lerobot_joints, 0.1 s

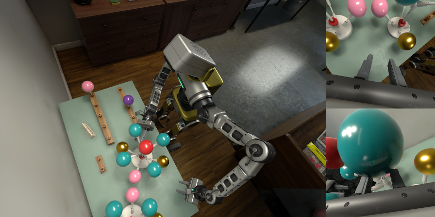R joints 12 0 -55 104 -8 -25 55, 408 185 251, 64 76 -7, 58 -54 -61, 36. L joints 13 127 -65 105 -2 42 71, 277 504 259, 41 -37 -84, -67 -74 0, 36. Torso joints 480. Base. Camera 508 417 1207, -29 -36 -89, -92 35 16
{"right_j1.pos": 12.1, "right_j2.pos": 0.1, "right_j3.pos": -54.7, "right_j4.pos": 103.5, "right_j5.pos": -7.7, "right_j6.pos": -25.3, "right_j7.pos": 54.9, "right_grip.pos": 32, "left_j1.pos": 12.8, "left_j2.pos": 127.4, "left_j3.pos": -64.7, "left_j4.pos": 105.3, "left_j5.pos": -1.8, "left_j6.pos": 42.0, "left_j7.pos": 71.1, "left_grip.pos": 33, "t1.pos": 480.4, "forward.pos": 0.0, "left.pos": 0.0, "turn_left.pos": 0.0}

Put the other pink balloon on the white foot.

{"right_j1.pos": 11.4, "right_j2.pos": 0.9, "right_j3.pos": -54.7, "right_j4.pos": 104.9, "right_j5.pos": -7.7, "right_j6.pos": -25.6, "right_j7.pos": 54.9, "right_grip.pos": 32, "left_j1.pos": 12.9, "left_j2.pos": 127.4, "left_j3.pos": -64.7, "left_j4.pos": 105.3, "left_j5.pos": -1.8, "left_j6.pos": 42.0, "left_j7.pos": 71.1, "left_grip.pos": 33, "t1.pos": 480.4, "forward.pos": -0.1, "left.pos": 0.0, "turn_left.pos": 0.0}
